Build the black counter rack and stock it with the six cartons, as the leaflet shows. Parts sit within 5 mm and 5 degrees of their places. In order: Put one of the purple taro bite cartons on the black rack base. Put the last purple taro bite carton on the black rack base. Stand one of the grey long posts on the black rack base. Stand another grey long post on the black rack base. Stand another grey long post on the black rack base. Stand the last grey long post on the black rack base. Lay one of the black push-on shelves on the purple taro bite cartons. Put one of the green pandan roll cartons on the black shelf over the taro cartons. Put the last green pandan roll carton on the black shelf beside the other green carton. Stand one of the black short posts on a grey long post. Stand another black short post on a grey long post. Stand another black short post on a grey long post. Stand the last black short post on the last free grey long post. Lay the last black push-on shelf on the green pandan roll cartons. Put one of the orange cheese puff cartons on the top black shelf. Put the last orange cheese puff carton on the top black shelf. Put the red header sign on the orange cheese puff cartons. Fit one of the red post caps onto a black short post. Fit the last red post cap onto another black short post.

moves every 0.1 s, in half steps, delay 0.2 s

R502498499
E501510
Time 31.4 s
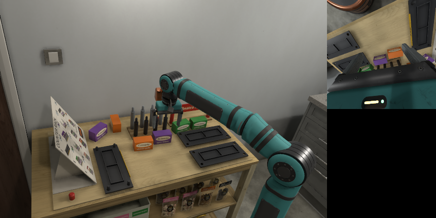C532 R522680502500600500404500472110

E502534
E503562
E504579
E504575
E503551
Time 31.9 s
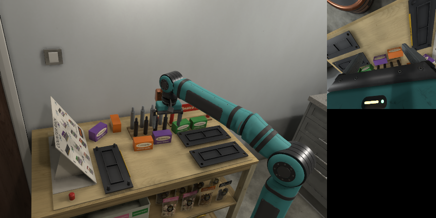C532 R522680502500600500404500472110

hold
hold
hold
hold
hold
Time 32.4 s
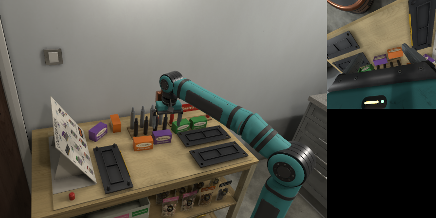C532 R522680502500600500404500472110

hold
R502506509501492502500
R501514519501482502495
R501526532501470502500
R501534540503462503497
R502540546502458505500
R503542547502456505497
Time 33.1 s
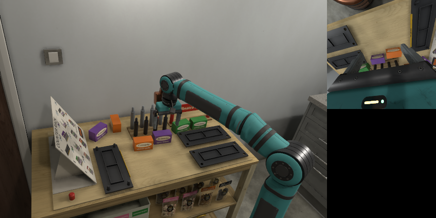C532 R522684506499600501409499458102

R503542549503454506500
R502542549504454505497
R502542548504454505500
R501542548503456505497
R501542548503456506500
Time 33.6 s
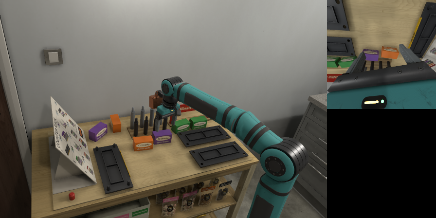C532 R522693516495600501426497433096

R501540550503456506497
R501542550504454505500
R501542548503454505497
R502540547503456505500
R501540548503456505497
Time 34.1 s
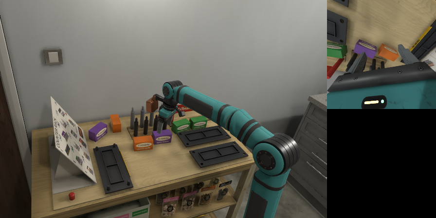C532 R521704528490600501456496410087

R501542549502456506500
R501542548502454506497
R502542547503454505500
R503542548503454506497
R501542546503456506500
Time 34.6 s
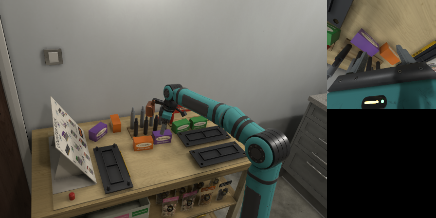C532 R521712538487599498486496401081

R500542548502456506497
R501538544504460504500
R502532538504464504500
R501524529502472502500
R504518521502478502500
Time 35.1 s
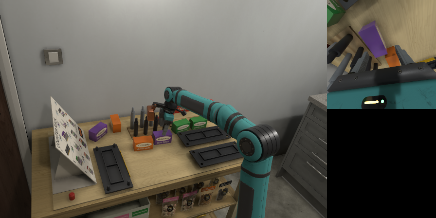C532 R521722548484599496519499402075

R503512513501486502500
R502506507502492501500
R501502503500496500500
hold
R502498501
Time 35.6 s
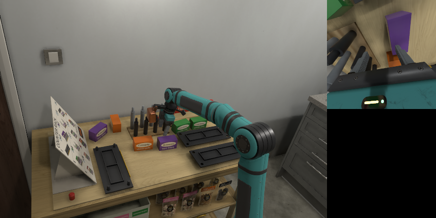C532 R521725552484599494532500405075

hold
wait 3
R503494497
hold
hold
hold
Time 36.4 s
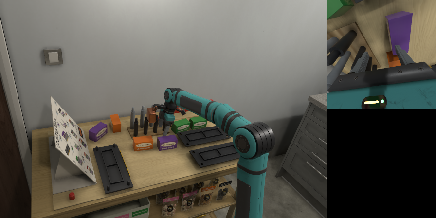C532 R521725552484599494532500405075

hold
R509482486
R517472474
R530478455500498500500
R538498445500496500500
R535512446
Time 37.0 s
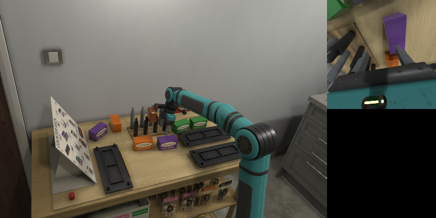C532 R523722549484599494532500405075

R528512457
R519508471
R512504483
R508502490
hold
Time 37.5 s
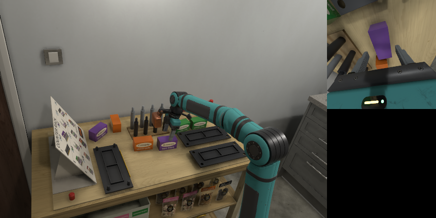C532 R529725540484599494534500406075

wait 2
R501498498
R501502498
R501506498
R501510498
R501512498
R501512498
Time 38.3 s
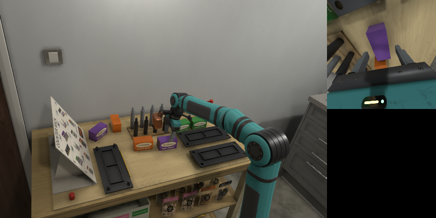C532 R529726540484599494534499406075

R501512498
R500512500
R500512500
R500512500
R503512499
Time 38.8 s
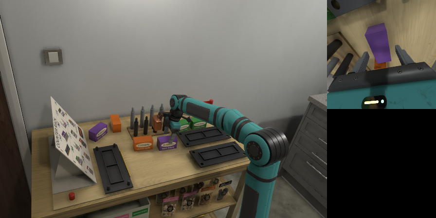C532 R529729540484599494534499406075

R503512499
R503510499
R501510498
R501510498
R501512498
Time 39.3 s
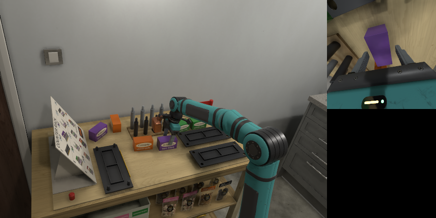C532 R529732540484599494534499406075

R503512499
R503512499
R503512499
hold
R501502498
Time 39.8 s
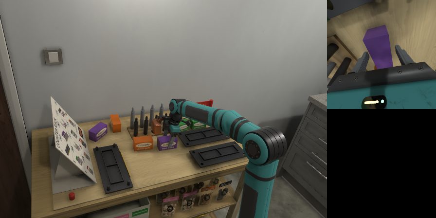C532 R529735540484599494534499406075

hold
hold
R501498498502500501473
hold
hold
R503496499
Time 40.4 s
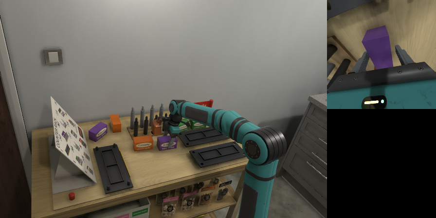C532 R529736540484599494534500406065

hold
hold
R503470499
R501440498
R496404494500504500500
R486388485500510500500
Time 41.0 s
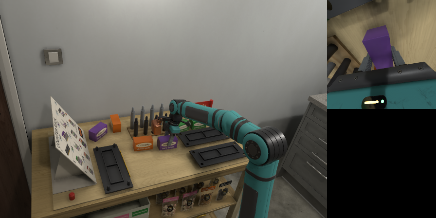C532 R529732540484599494534500406049

R467400467500522500500
R450424448500534500500
R438452436500542500500
R432466431500546502500
R431476430500548502500
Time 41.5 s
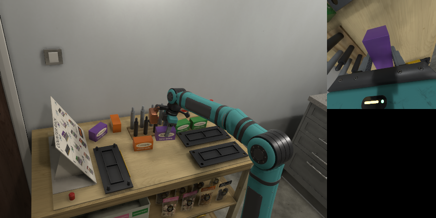C532 R523715534483599497520500402049

R430478429500548502500
R431482429500548500500
R430486430500546500500
R433492430500546502500
R433498430500548502500
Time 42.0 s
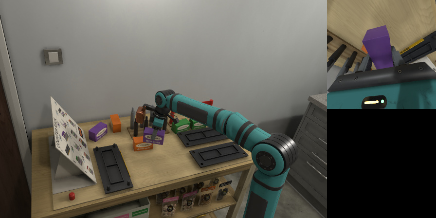C532 R506710517484599504480500402049

R433504429499548502500
R432510428498548501500
R432518429500546500500
R433524429500548500500
R433530431501548502500
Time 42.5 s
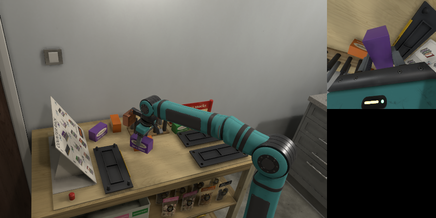C532 R490712502486599509447500415049

R434536429500548503500
R433540431500546503500
R434540430500546500500
R438538434500544500500
R444534439500540500500
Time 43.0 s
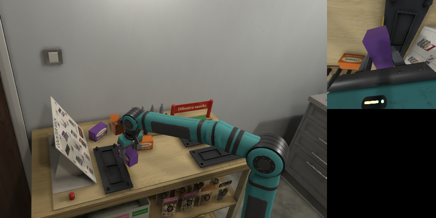C532 R476720488489598514421500439049

R457526452499532502500
R469518466499524502500
R480510478499514502500
R489504486500508500500
R495500491500504500500
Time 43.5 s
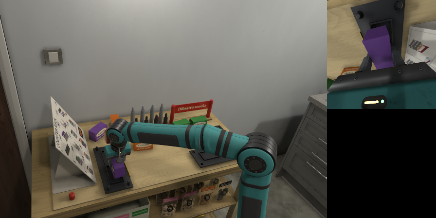C532 R466726478493598516409500458049

hold
hold
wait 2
R503502499
R503506499
R500510500
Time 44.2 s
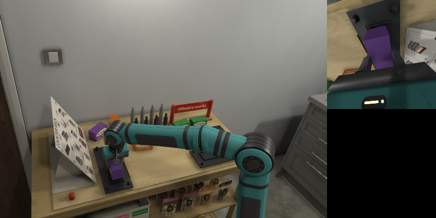C532 R465727477493599516408500460049

R500510500
R500510500
R503510499
R503510499
R503512499
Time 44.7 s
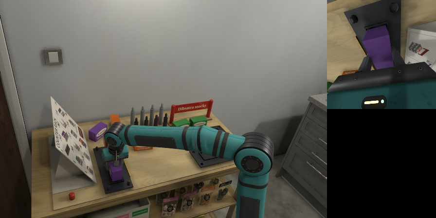C532 R465730477493599516408500460049

R503510499
R503506499
R503500499502502501500
hold
hold
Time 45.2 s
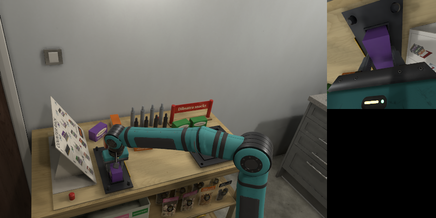C532 R465733477493598516408500460049

R501496498500500500500
R501496498500500500515
hold
R503496499
R503480499
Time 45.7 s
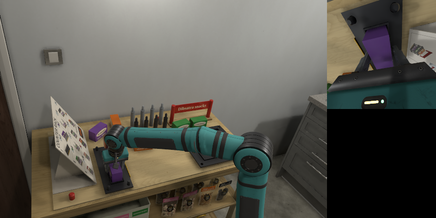C532 R465733477493598516408500461064

R503456499
R502426501
R500402506500502500500
R487412531497510501500
R470446567496524500503
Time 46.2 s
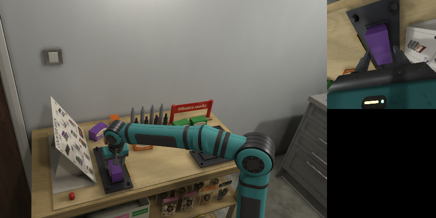C532 R465722478493598516408500461064

R454484598491534501500
R446508615492538499500
R446514618492540500500
R446514617494540501500
R447514617494540501500
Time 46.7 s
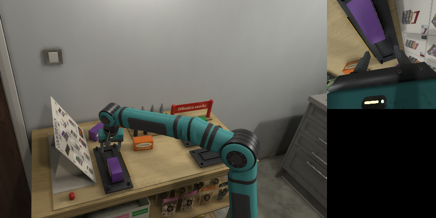C532 R456717494496599513402499480067

R445516617492538501503
R446516618492538502500
R445516617492540500500
R446514616494540500500
R447514616494540501503
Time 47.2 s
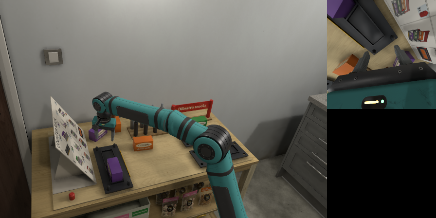C532 R443721522499600506401498513070

R448514610494538501500
R454514601494534501500
R461510582494528502500
R472506562496520501500
R482502540498514501500
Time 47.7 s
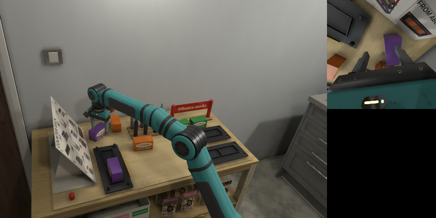C532 R432725546500600502408499539073

R489500523498508501500
R495498513
R498498505500502500500
hold
hold
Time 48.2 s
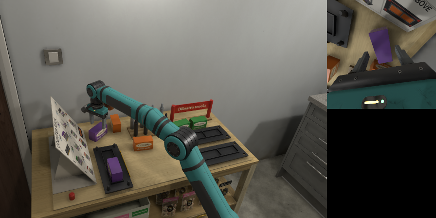C532 R429726552500600500411500545073

hold
R502498499
R502502499
R502506499
R504510498
R504510498
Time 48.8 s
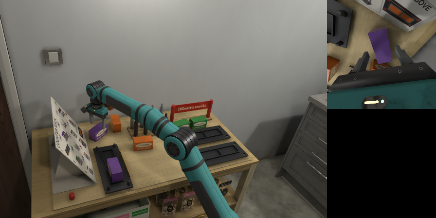C532 R429726552500600500411500546073

R504510498
R502510499
R502510499
R502512499
R502512499
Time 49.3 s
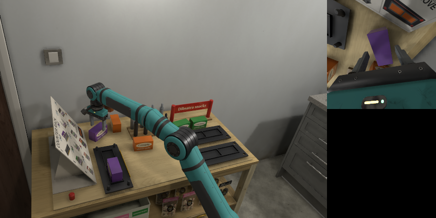C532 R429729552500600500411500546073

R502510499
R502510499
R504510498
R504510498
R504510498
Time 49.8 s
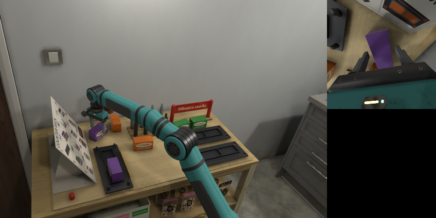C532 R429733552500600500411500546073

R502510499
R502512499
R502510499
R502506499
hold
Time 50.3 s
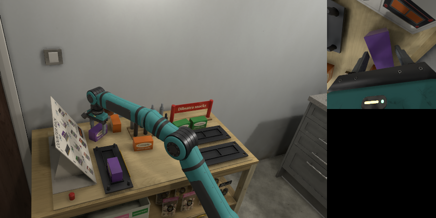C532 R429736552500600500411500546073

hold
hold
R504496498500500500475
hold
hold
R502496499500500500497
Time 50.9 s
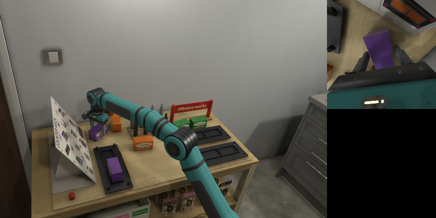C532 R429736552500600500411500546051

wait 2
R503494496500500500496
R507480487500494500508
R514460475500488500500
R526444453501476502500
R535436434501468502500
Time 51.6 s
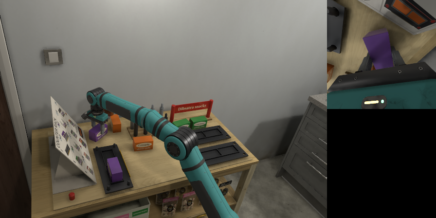C532 R429735551500600500410500544049

R542436421500460500500
R545438415500458500500
R547452413500456500500
R548464413500456500500
R547480413500454500500
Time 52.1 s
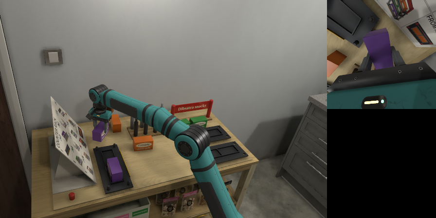C532 R438722534500600501401500516049

R546492413498454500500
R546508413498456500500
R546520414500456500500
R543526420500460500500
R539526428500464500500
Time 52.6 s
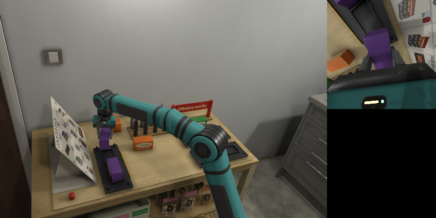C532 R447722516500600500402500482049

R530522446500472500500
R523516459500480500500
R514508473500486500500
R511504483
R506500491500496500500
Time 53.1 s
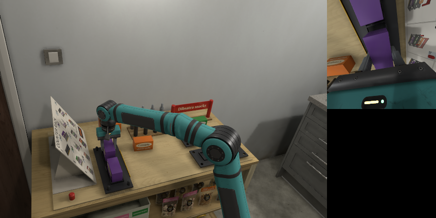C532 R453727504500600500407500462049

R504498495
hold
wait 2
R503498499
R502504501
R502508501
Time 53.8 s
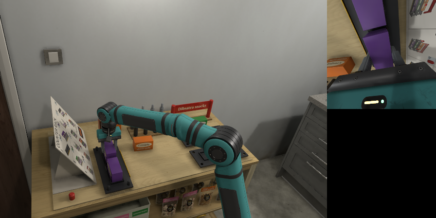C532 R454727503500600500408500461049

R502510501
R503510499
R503510499
R503510499
R503510499
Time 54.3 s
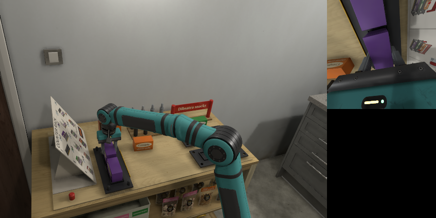C532 R454730503500600500408500461049

R503510499
hold
R501502498
hold
hold
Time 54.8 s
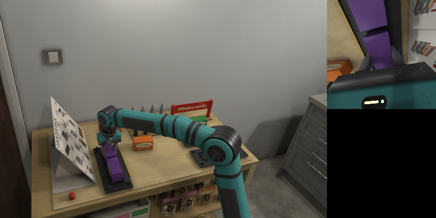C532 R454733503500600500408500461049

R503496499
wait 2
R503494499500500500515
R503490499
R503470499
R504446502
R513424514
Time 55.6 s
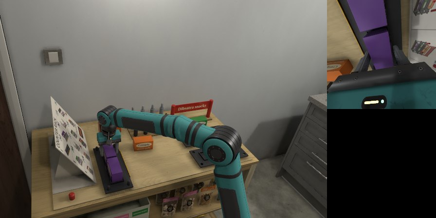C532 R454732503500600500408500461064

R527416533500500500497
R549428562
R566446585500500500496
R577460600
R582464604
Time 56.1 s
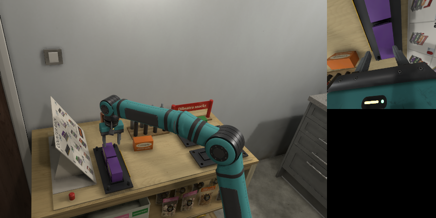C532 R459718511500600500408500461059

R582466604500500500500
R582464604500500500496
R582466604
R582466604
R581466604
